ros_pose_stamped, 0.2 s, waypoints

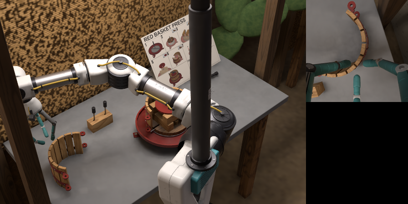R 652 13 170, -21 -9 -97, 89 39 -23, 30, tips 0 -21 200, 18 10 199, -19 10 200. Base. Camera -368 789 1422, 42 -62 -66, -84 -55 -1
pose: {position: {x: 0.6521, y: 0.0126, z: 0.1699}, orientation: {x: -0.544, y: -0.832, z: 0.095, w: 0.063}}
gripper: {position: 0.0297}
thumb: {thumb_x: 0.0000, thumb_y: -0.0213, thumb_z: 0.1997}
index: {index_x: 0.0184, index_y: 0.0105, index_z: 0.1995}
middle: {middle_x: -0.0186, middle_y: 0.0104, middle_z: 0.1998}
base: {forward: 0.0000, left: 0.0000, turn_left: 0.000}

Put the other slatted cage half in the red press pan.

pose: {position: {x: 0.6569, y: 0.0225, z: 0.1642}, orientation: {x: -0.539, y: -0.835, z: 0.093, w: 0.059}}
gripper: {position: 0.0298}
thumb: {thumb_x: 0.0000, thumb_y: -0.0217, thumb_z: 0.2000}
index: {index_x: 0.0187, index_y: 0.0106, index_z: 0.1998}
middle: {middle_x: -0.0190, middle_y: 0.0108, middle_z: 0.2000}
